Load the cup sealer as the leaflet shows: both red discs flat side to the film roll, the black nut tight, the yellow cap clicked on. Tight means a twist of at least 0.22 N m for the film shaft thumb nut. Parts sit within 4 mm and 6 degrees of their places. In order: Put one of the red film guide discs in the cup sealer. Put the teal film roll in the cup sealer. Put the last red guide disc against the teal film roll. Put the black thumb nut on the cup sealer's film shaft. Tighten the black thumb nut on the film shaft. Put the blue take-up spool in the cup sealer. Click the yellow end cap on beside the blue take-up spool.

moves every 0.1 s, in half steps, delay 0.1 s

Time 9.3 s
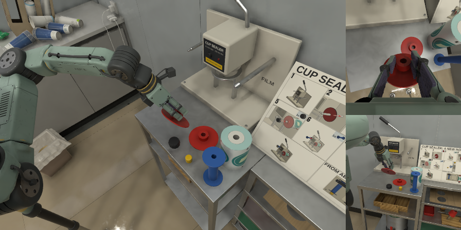C549 R486626363543590508545486412037e372580379

R523466462480496533500e598500499
R522466464480494533500e598492489
R522466464483494532500e590480480
R522464461482496531500e589478474
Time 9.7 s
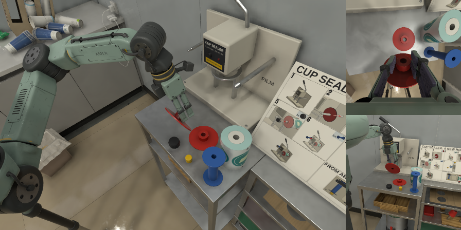C549 R491619355520598494551485415037e393579379

R523464462480496533500e590482470
R521466466482496531500e587486467
R520468467484496528500e577490467
R517472470486496525500e566496469
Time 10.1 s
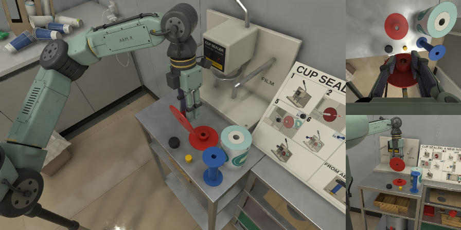C549 R496610346494598479557486419037e415574371

R513480480488498519500e551498476
R510486487493498512500
hold
R500498497499500502500
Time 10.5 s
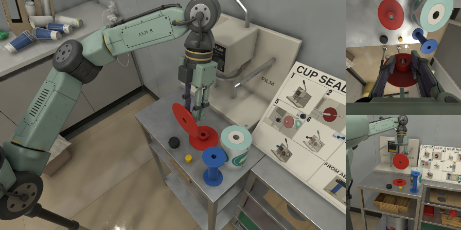C549 R499606342482594472561488421037e423574367

hold
hold
B501500500
B509500500
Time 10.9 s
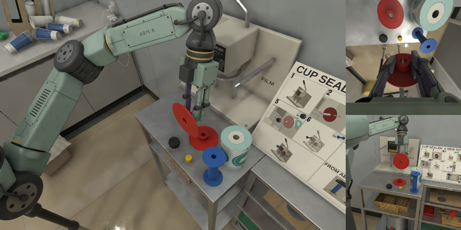C549 R498606342482594472560488421037e423574367

B524499500
B540498500
B549498500
B549499500
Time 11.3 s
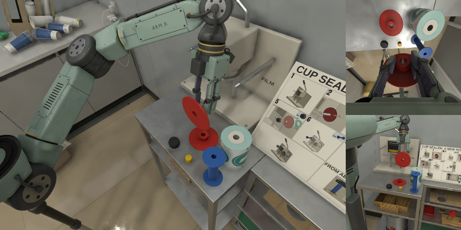C549 R508606348482594472561488421037e430574372

R498496499 B543499500
B528499500
B511499500
hold
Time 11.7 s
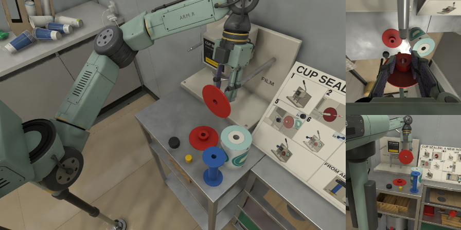C549 R522607357482594472561488421037e446574382

hold
hold
hold
hold
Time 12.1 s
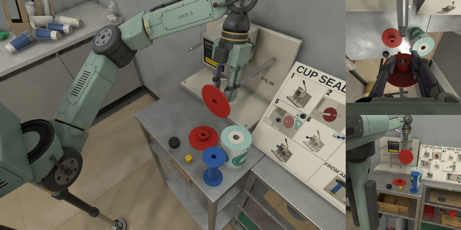C549 R521606357482594472561488421037e446574382

R503500502
R519500514
R537500528
R546500535
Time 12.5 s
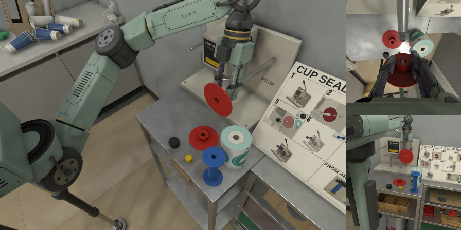C549 R525606360482594472561488421037e450575380

R547500538e547502468
R540500533501500498500e538494469
R534500525e531488468
R530500523e531486466
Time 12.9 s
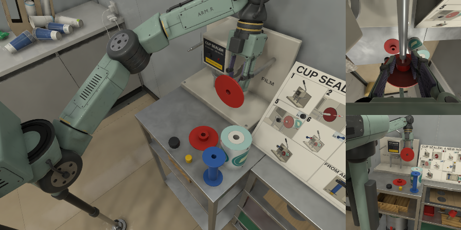C549 R534606367482594471560487421037e459575373

R529500522e532486461
R526502519e533486462
R522500517e529488462
R514498511e518492476
